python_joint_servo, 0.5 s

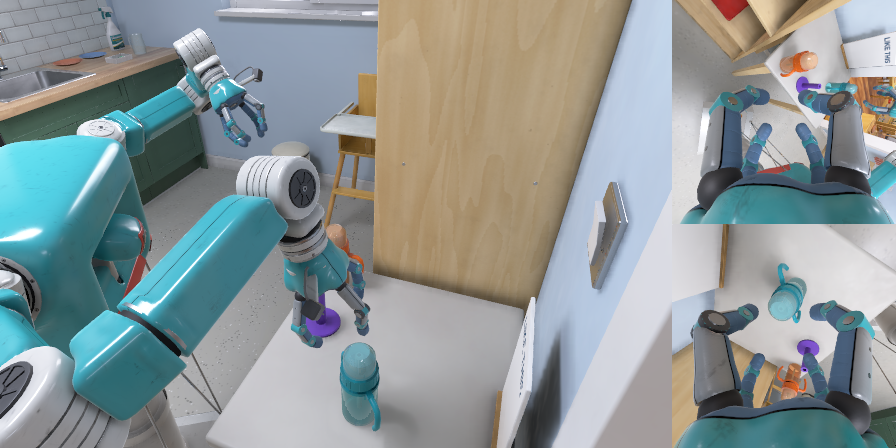R joints 90 75 -60 102 -86 95 99, 499 -326 227, 27 -3 -96, -60 78 -19, 74, tips 0 -44 123, 44 0 123, 0 44 123, -44 0 123. L joints 76 69 -24 127 -83 88 54, 402 180 299, 46 -44 -77, 76 -25 60, 46, tips 0 29 123, 30 0 123, 0 -30 123, -29 0 123. Torso joints 397. Base. Camera 440 -735 657, 12 82 -56, 98 -17 -3
right.servo_j([1.564, 1.313, -1.049, 1.774, -1.501, 1.662, 1.720])
right.gripper.move(0.074)
right.move_thumb(0.000, -0.044, 0.123)
right.move_index(0.044, 0.000, 0.123)
right.move_middle(0.000, 0.044, 0.123)
right.move_ring(-0.044, 0.000, 0.123)
left.servo_j([1.318, 1.203, -0.418, 2.221, -1.451, 1.532, 0.946])
left.gripper.move(0.046)
left.move_thumb(0.000, 0.029, 0.123)
left.move_index(0.030, 0.000, 0.123)
left.move_middle(0.000, -0.030, 0.123)
left.move_ring(-0.029, 0.000, 0.123)
torso.move(0.397)
base.move(0.000, 0.000, 0.000)

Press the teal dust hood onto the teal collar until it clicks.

right.servo_j([1.582, 1.390, -1.005, 1.912, -1.426, 1.704, 1.787])
right.move_thumb(0.000, -0.043, 0.123)
right.move_ring(-0.044, 0.000, 0.124)
left.move_ring(-0.030, 0.000, 0.124)
